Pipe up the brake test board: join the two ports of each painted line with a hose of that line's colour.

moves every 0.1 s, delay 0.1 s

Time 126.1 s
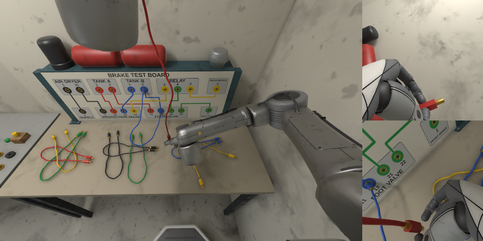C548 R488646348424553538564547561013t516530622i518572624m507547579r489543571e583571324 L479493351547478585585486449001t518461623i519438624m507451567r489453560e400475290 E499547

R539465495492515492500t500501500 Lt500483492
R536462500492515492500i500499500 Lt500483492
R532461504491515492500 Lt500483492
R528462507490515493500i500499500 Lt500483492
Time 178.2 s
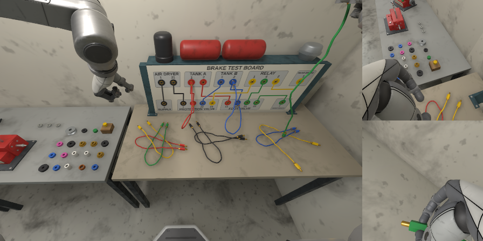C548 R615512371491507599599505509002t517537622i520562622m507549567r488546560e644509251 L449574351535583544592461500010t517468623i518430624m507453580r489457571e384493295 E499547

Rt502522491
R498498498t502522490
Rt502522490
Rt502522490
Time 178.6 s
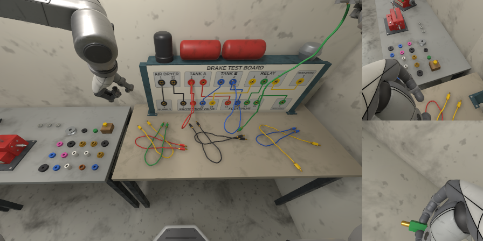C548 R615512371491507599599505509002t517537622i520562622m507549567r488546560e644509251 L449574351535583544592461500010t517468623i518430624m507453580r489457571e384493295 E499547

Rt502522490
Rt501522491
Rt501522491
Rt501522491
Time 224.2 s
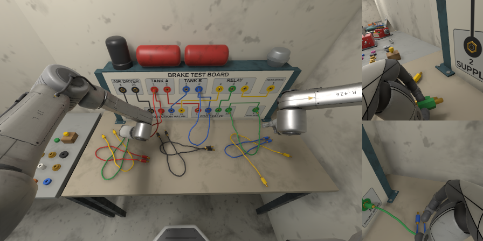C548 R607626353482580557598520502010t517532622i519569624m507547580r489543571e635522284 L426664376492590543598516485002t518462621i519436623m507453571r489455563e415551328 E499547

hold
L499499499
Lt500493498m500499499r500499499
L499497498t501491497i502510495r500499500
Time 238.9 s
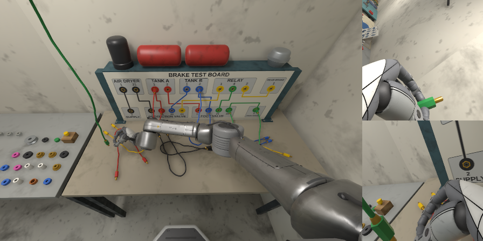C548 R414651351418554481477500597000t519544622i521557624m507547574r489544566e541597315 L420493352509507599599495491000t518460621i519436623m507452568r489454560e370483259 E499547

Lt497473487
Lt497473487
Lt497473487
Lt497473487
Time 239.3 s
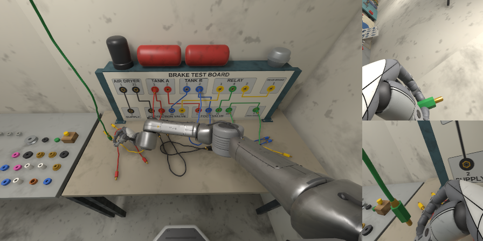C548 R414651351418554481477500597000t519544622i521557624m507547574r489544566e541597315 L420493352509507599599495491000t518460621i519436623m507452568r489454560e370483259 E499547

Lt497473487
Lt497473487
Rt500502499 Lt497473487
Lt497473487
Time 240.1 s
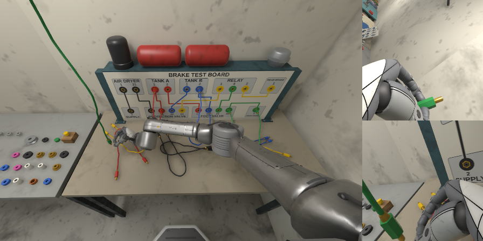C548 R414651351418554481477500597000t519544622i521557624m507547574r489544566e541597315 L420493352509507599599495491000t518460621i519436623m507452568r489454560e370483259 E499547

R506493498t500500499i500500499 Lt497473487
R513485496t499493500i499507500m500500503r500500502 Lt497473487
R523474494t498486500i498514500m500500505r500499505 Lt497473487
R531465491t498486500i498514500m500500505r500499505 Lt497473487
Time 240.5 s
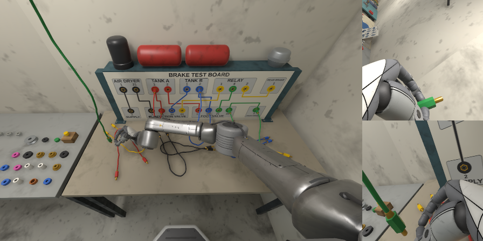C548 R419646350418555481477500597002t518537622i520564624m507547577r489544568e548597316 L420493352510507599599495491000t518460621i519436623m507452568r489454560e370483259 E499547

R537460489m500500503 Lt497473487
R539460487t499497500i499502500 Lt497473487
R539461486499501500500 Lt497473487
R537464486499502499500t500501500 Lt497473487
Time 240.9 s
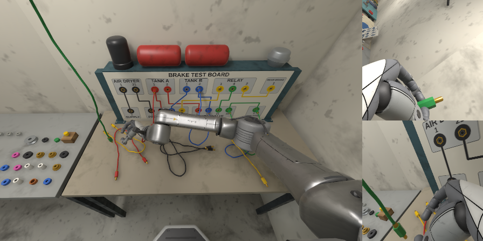C548 R433630345418555482479500598014t516529622i518572624m507547580r489543571e566594319 L420493352510507599599495491000t518460621i519436623m507452568r489454560e369484258 E499547

R533470486498507498500i500499500 Lt497473487
R528475487498512496500 Lt497473487
R524479487497516494500t500501500 Lt497473487
R522480488496518494500t500501500i500499500 Lt497473487
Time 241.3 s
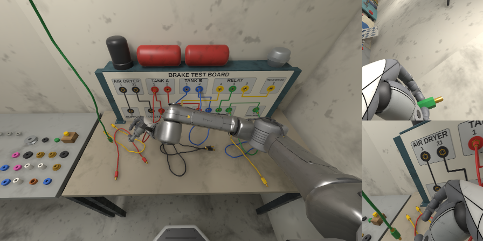C548 R445620341419559493494503600013t516530622i518571624m507547580r489543571e575596316 L420493352510507599599495491000t518460621i519436623m507452568r489454560e369484258 E499547

R522482488496518494500 L501499499t497473487
R523483489495518494500 Lt497473487
R522483489495519495500 Lt497473487
R522483489495519495500 Lt496473487
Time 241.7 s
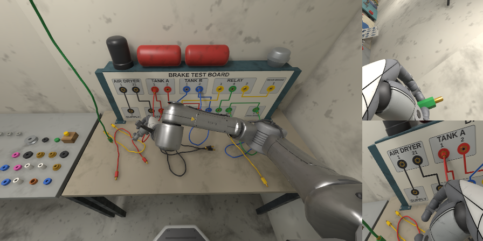C548 R455613337424565509520510597012t516531622i518571624m507547580r489543571e572597316 L420493352509507599599495491000t518460621i519436623m507452568r489454560e369484259 E499547

R521485488494518495500e484491507 Lt496473487
R521486488494518495500e483482512 Lt496473487
R521487489494518496500e483476514 Lt496473487
R521488489493519496500e483475514 Lt496473487
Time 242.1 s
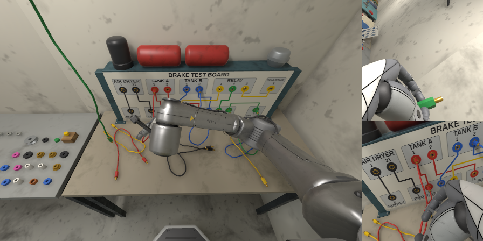C548 R463608334431569521542515590012t516531622i518571624m507547580r489543571e568594319 L420493352509507599599495491000t518460621i519436623m507452568r489454560e369484259 E499547

R520488490493519497500e483476512 Lt496473487
R519489490493518497500e484460517 Lt496473487
R518491490493518498500e486439522 Lt496473487
R519492491492518498500e487430520 Lt496473487
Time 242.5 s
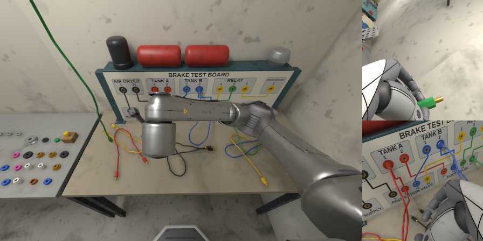C548 R472604330441574532566522572012t516531622i518571624m507547580r489543571e561575327 L420493352509507599599495491000t518460621i519436623m507452568r489454560e370484259 E499547

R519492492492519498500e488439514 Lt496473487
R519493493492519499500e491453508 Lt496473487
R519494493492519499500e494464505 Lt496473487
R518496493492518500500e496475502 Lt496473487
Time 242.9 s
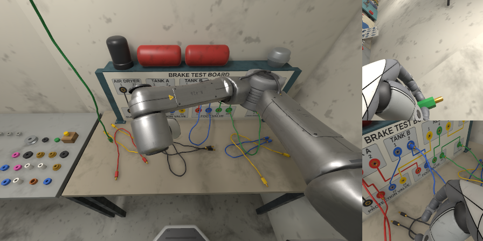C548 R479601328449577538581527552012t516531622i518571624m507547580r489543571e558558331 L420493352509507599599495491000t518460621i519436623m507452568r489454560e370484259 E499547

R517498493492518501500e500482502 Lt496473487
R516499494492518502500e501488500 Lt496473488
R515500495492518502500e504489501 Lt496473488
R515501496493519502500e503488500 Lt496473487
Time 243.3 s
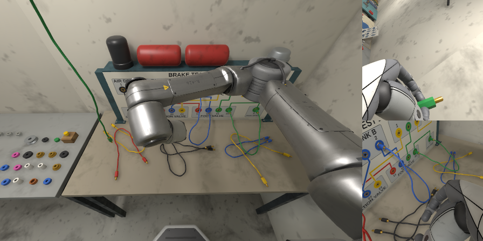C548 R486601326458581541590533527012t516531622i518571624m507547580r489543571e557551331 L420493352509507599599495491000t518460621i519436623m507452568r489454560e370484259 E499547

R516504496494518502500e507491501 Lt496473487
R517506496495516503500e511492501 Lt496473487
R521519500496511502500e517492500 Lt496473487
R523533505e520486499 Lt496473488e501499502
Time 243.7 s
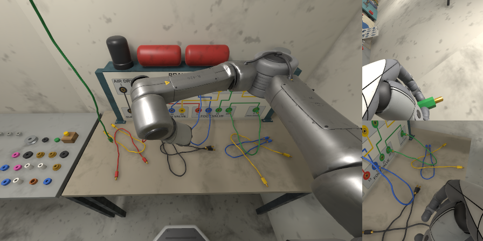C548 R494605325465583545592538501012t516531622i518571624m507547580r489543571e562546331 L420493352509507599599495491000t518460621i519436623m507452568r489454560e370484259 E499547

R520538508e513486499 Lt496473488
R511532508e506489500 Lt496473487
R504517506499500500500e501491500 Lt496473487
R501506502 Lt496473487
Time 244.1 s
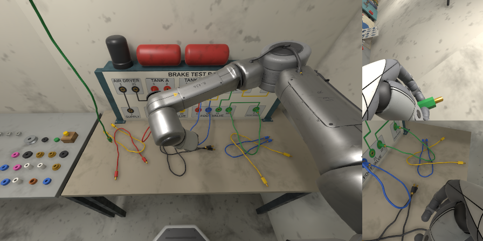C548 R499617328465583544592539500012t516531622i518571624m507547580r489543571e564541331 L420492352509507599599495491000t518460621i519436623m507452568r489454560e369484258 E499547

R501501499 Lt496473488
Lt496473488
Lt496473488
Lt496473487
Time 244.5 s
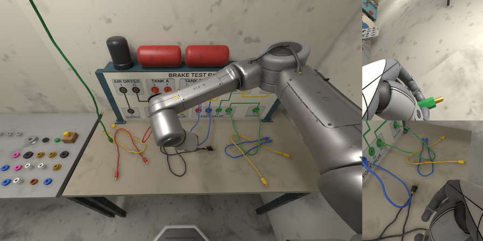C548 R499619329466583544592539499012t516531622i518571624m507547580r489543571e564541331 L420493352509507599599495491000t518460621i519436623m507452568r489454560e370484259 E499547

L501499491t496473487
L501499480t496473487
L502498472t495473488
L502498471t495473488
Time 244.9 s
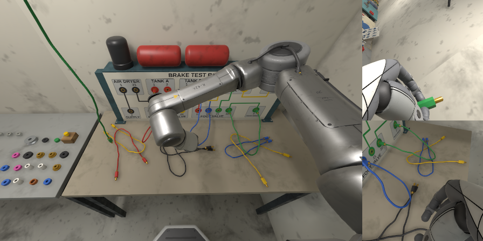C548 R499619328466583544592539499012t516531622i518571624m507547580r489543571e564541331 L420493345509507599599495491000t518460621i519436623m507452568r489454560e368485255 E499547

L502499478t495473488
Lt495473487
Lt495473487
Lt494478490i505526482m500499499r500499499
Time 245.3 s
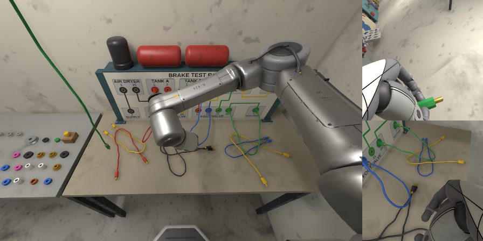C548 R499619329466583544592539499012t516531622i518571624m507547580r489543571e564541331 L420493341509507599599495491000t518460621i519436623m507452568r489454560e366486254 E499547

L502499499t493483494i505522487m500499498r500499498
Lt493488496i503516491
Lt494489497i503515492
L502497497t494488496m500500501r500500501
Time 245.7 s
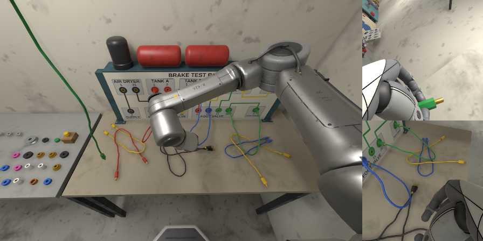C548 R499619329466583544592539499012t516531622i518571624m507547580r489543571e564541331 L420493340509507599599495491002t518462621i521437623m507451566r489453559e367486254 E499547

L502498497t494487496i500513493
Lt494486495
Lt494487495
Lt495486495i502514492
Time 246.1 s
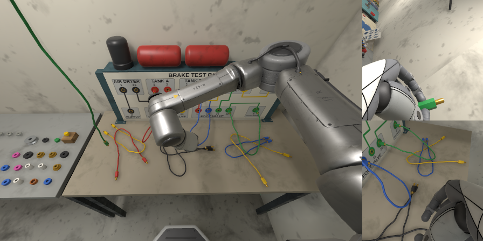C548 R499619329466583544592539499012t516531622i518571624m507547580r489543571e564541331 L420493340509507599599495491002t518462622i520437623m507451567r489453560e367485253 E499547

Lt495487495r500501500
Lt495486495
Lt495487495i501513493
Lt495487495 B500499500
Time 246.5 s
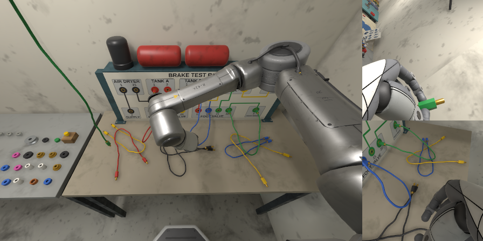C548 R499619329466583544592539499012t516531622i518571624m507547580r489543571e564541331 L420493340509507599599495491002t518462622i521437623m507451567r489453560e367486253 E499547

Lt495487495 B500493500
Lt495487496 B500484500
Lt495487496 B500473500
Lt495487496 B500463500
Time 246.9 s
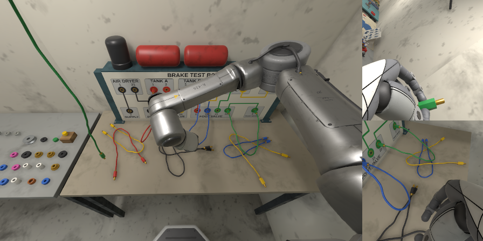C548 R500619329466583544592538499012t516531622i518571624m507547580r489543571e565541331 L421494340510507599599495491002t518462622i521437623m507451567r489454560e367485254 E499547

Lt495486495 B500454500
Lt495486495 B500446501
Lt495486495 B500440501
Lt496486495 B500435501
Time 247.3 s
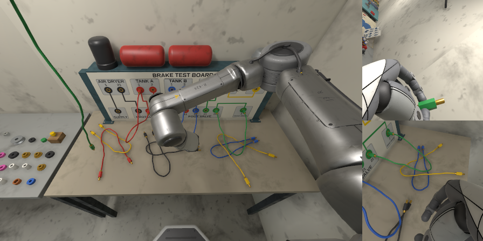C548 R500619329466583544592539499012t516531622i518571624m507547580r489543571e562541331 L421493340510507599599495491002t518462622i521437623m507451567r489454560e364485254 E499547

Lt496486495 B500431500
Lt496486495 B500428500
Lt496486495 B500428500
Lt496486495 B500429501
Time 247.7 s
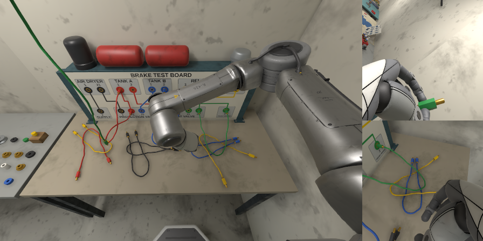C548 R499619329466583544592539499012t516531622i518571624m507547580r489543571e561541331 L421493340510507599599495491002t518462622i521437623m507451567r489454560e363485254 E499547

Lt496486495 B501432501
Lt496486495 B501436500
Lt496486495 B500441500
Lt496486495 B500449500
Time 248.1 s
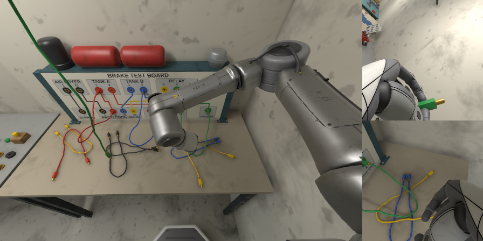C548 R499619329465583544592539499012t516531622i518571624m507547580r489543571e560541331 L420493340509507599599495491002t518462622i521437623m507451567r489454560e363486253 E499547

Lt496486495 B500456501
Lt497486495 B500466500
Lt497486495 B500476500
Lt497486495 B500487500
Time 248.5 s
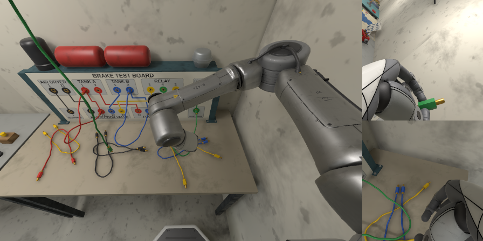C548 R498619329465583544592539499012t516531622i518571624m507547580r489543571e563541331 L420493340509507599599496491002t518462622i521437623m507451567r489454560e365486254 E499547

Lt497486495
Lt497486495
Lt497486495
Lt497486495i500513493
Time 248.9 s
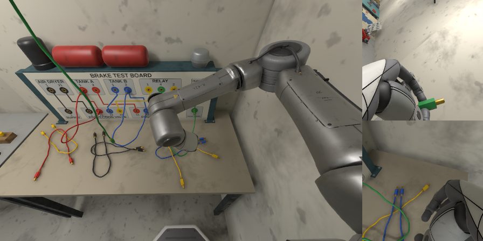C548 R499619329466583544592538499012t516531622i518571624m507547580r489543571e565541331 L420493340509507599599495491002t518462622i521437623m507451567r489454560e367486253 E499547

Lt497486495
Lt497486495
L503498499t498486495
Lt498486495
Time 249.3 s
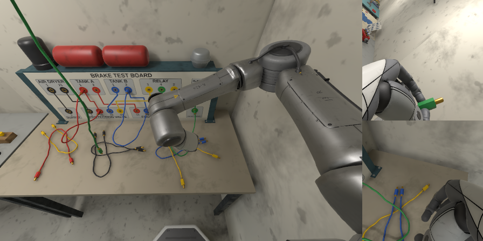C548 R499619329466583544592539499012t516531622i518571624m507547580r489543571e564541331 L421493340509507599599495491002t518462622i519437623m507451567r489454560e366485254 E499547

Lt498486495
Lt498486495
Lt498486495
Lt498486495
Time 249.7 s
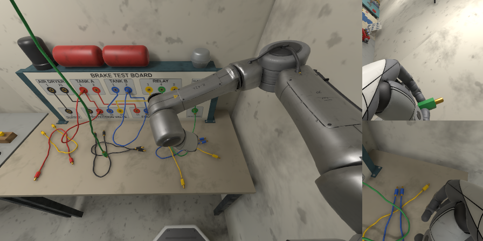C548 R499619329466583544592538499012t516531622i518571624m507547580r489543571e564541331 L420493340509507599599495491002t518462622i519437623m507451567r489454560e367486253 E499547

Lt498486495
Lt498486495
Lt498486495
Lt498486495
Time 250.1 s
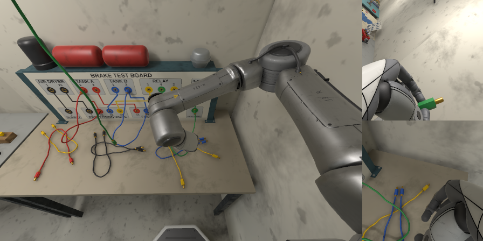C548 R499619329466583544592539499012t516531622i518571624m507547580r489543571e564541331 L420493340509507599599495491002t518462622i519437623m507451567r489454560e366485253 E499547

Lt498486495
Lt498486495
Lt498486495
Lt498486495
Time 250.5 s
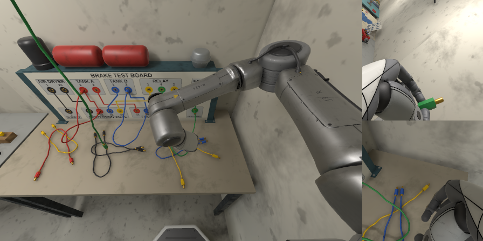C548 R499619329466583544592539499012t516531622i518571624m507547580r489543571e564541331 L420493340509507599599495491002t518462622i519437623m507451567r489454560e367485254 E499547

Lt497486495
Lt497486495
Lt497486495
Lt497486495
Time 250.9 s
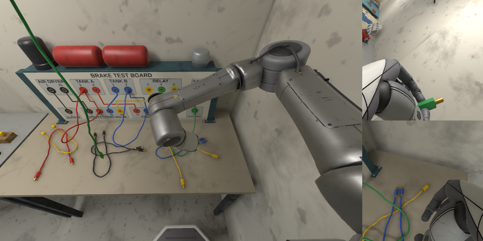C548 R499619329466583544592539499012t516531622i518571624m507547580r489543571e564541331 L420493340509507599599495491002t518462622i519437623m507451567r489454560e367485254 E499547

Lt497486495
Lt497486495
Lt497486495
Lt497486495
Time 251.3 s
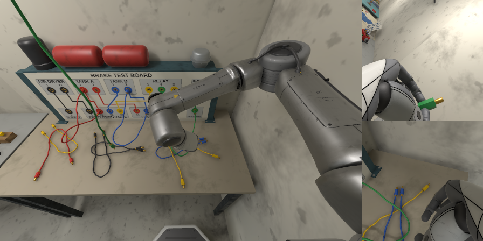C548 R499619329466583544592539499012t516531622i518571624m507547580r489543571e564541331 L420493340509507599599495491002t518462622i519437623m507451567r489454560e367485254 E499547

Lt497486495
Lt497486495
Lt497486495
Lt497486495
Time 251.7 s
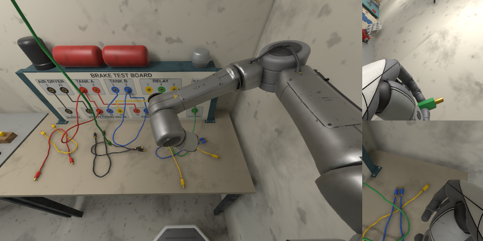C548 R499619329466583544592539499012t516531622i518571624m507547580r489543571e564541331 L420493340509507599599495491002t518462622i519437623m507451567r489454560e367485254 E499547

Lt497486495
Lt497486495
Lt497486495
Lt497486495
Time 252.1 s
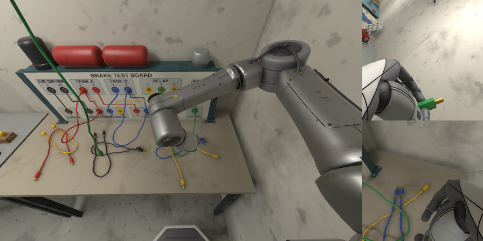C548 R499619329466583544592539499012t516531622i518571624m507547580r489543571e564541331 L420493340509507599599495491002t518462622i519437623m507451567r489454560e367485254 E499547

Lt497486495
Lt497486495
Lt497486495
Lt497486495
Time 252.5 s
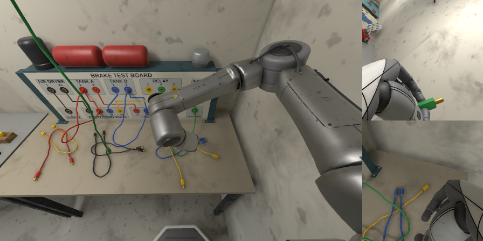C548 R499619329466583544592539499012t516531622i518571624m507547580r489543571e564541331 L420493340509507599599495491002t518462622i519437623m507451567r489454560e367485254 E499547

Lt497486495
Lt497486495
Lt497486495
Lt497486495
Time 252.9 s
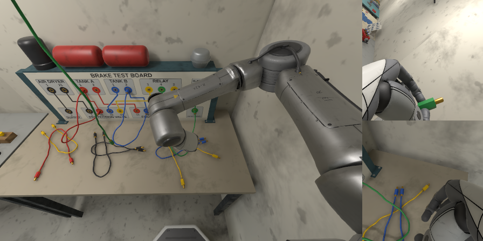C548 R499619329466583544592539499012t516531622i518571624m507547580r489543571e564541331 L420493340509507599599495491002t518462622i519437623m507451567r489454560e367485254 E499547

Lt497486495
Lt497486495
Lt497486495
Lt497486495
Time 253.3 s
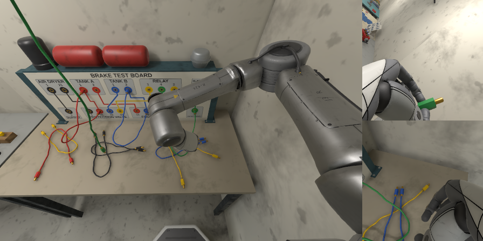C548 R499619329466583544592539499012t516531622i518571624m507547580r489543571e564541331 L420493340509507599599495491002t518462622i519437623m507451567r489454560e367485254 E499547

Lt497486495
Lt497486495i503513494
Lt497486495
Lt497486495
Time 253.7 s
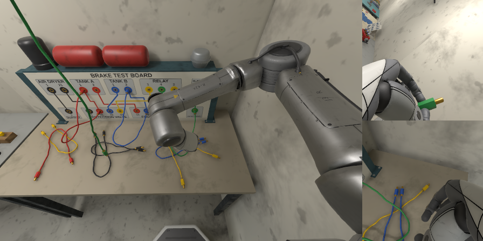C548 R499619329466583544592539499012t516531622i518571624m507547580r489543571e564541331 L420493340509507599599495491002t518462622i520437623m507451567r489454560e367485254 E499547

Lt497486494
Lt497486494
Lt497486495
Lt497487496
